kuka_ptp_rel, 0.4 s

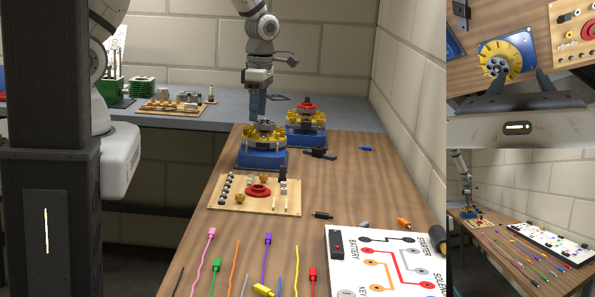R joints 61 27 116 0 37 47, 287 -413 134, 1 0 -100, -95 32 -1, 66. Torso joints 548. Base. Camera -1195 -299 473, 96 -2 -28, -1 -100 4

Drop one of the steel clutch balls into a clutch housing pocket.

PTP_REL {A1 7.34, A2 -1.89, A3 12.83, A4 0.12, A5 -10.93, A6 -7.46}
